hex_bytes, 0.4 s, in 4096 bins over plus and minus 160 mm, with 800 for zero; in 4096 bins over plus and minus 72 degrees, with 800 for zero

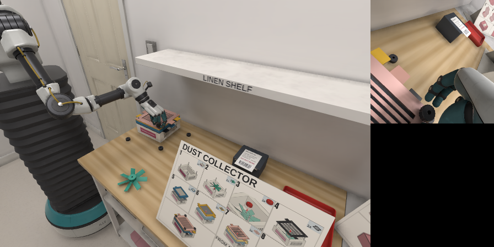R -145 528 798, 0 100 1, 91 0 -41, 31, tips 15 24 125, 24 70 125, 6 70 126, -10 40 66, -22 39 60. Base. Camera 647, -1 55 83, 100 1 0

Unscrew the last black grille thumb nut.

81B80A8107F1803C69CFD8028638007FF7AD7FF80079A800800800800800800800800800800
